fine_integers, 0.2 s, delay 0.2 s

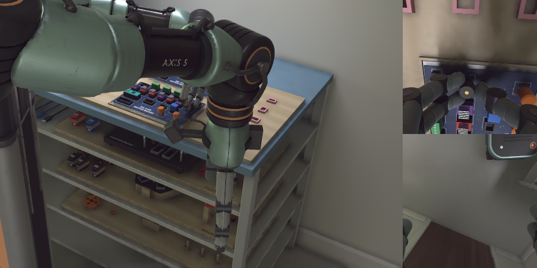R 327 -370 1069, 0 0 -100, 0 100 0, 126, tips 0 -75 146, 12 74 147, -12 74 147. L 289 318 827, -5 10 -99, -49 -87 -6, 9, tips 0 14 145, 12 -14 146, -12 -12 146. Base. Camera 266 -969 1584, 4 83 -55, 100 0 6
32723,-36988,106880,0,-31401,-35,12610,0,-7489,14558,1152,7363,14674,-1151,7363,14674,28867,31821,82688,-29535,7778,1177,942,0,1365,14455,1151,-1359,14631,-1152,-1217,14562,0,0,0

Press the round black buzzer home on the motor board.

32774,-36950,106890,1,-31403,-18,12610,0,-7487,14560,1151,7360,14675,-1152,7360,14675,28985,31841,82475,-29541,7780,1165,2109,0,1876,14513,1152,-1885,14661,-1151,-1792,14684,4,5,-1
